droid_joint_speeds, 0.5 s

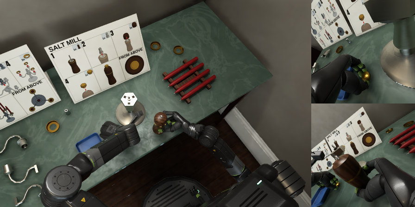R joints -5 10 -12 124 -151 42 -121, 437 -54 61, 32 88 -34, 94 -34 0, 38, tips 15 20 124, 24 72 125, 7 73 125, -10 43 56, -22 42 51. L joints 102 26 -124 103 54 -74 121, 513 144 17, 1 0 -100, -87 -50 -1, 18, tips 15 -30 124, 23 -66 125, 6 -61 124, -10 -43 56, -22 -42 51. Torso joints 274. Base. Camera 170 187 1055, 33 -25 -91, -50 -86 6

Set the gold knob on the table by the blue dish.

[0.00, 0.00, 0.00, 0.00, 0.00, 0.00, 0.00, 0.76, 0.000, 0.000, 0.000, 0.000, 0.000, 0.000, 0.000, 0.000, 0.000, 0.000, 0.000, 0.000, 0.000, 0.000, 0.000, 0.05, 0.02, 0.03, 0.03, 0.05, -0.03, -0.03, 0.63, -0.001, 0.023, 0.000, 0.000, -0.021, 0.000, 0.003, -0.026, 0.000, 0.001, 0.001, 0.004, 0.001, 0.004, 0.006, 0.000, 0.000, 0.000, 0.000]
